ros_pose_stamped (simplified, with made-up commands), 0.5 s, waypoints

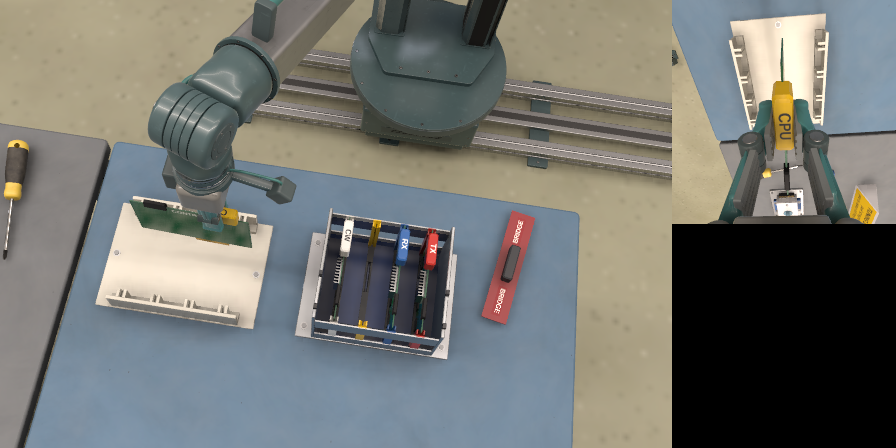R 893 -332 252, 1 0 -100, 100 -4 1, 13. Base. Camera 1265 -161 1182, -38 -1 -92, -14 99 4
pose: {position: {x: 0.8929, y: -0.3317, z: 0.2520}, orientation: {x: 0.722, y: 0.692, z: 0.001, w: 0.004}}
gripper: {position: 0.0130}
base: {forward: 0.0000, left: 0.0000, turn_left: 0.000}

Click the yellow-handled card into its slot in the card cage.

pose: {position: {x: 0.8742, y: -0.2314, z: 0.2546}, orientation: {x: 0.322, y: 0.947, z: 0.003, w: -0.001}}
gripper: {position: 0.0000}
